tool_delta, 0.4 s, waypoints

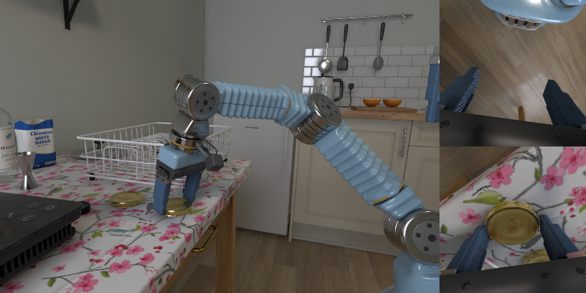R -89 223 547, -20 97 16, -61 0 -79, 74. L 311 19 319, 0 100 0, 46 0 -89, 94. Camera 242, 0 19 98, 100 -2 0

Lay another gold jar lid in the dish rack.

R498500483499499499490 L500500500500500500500
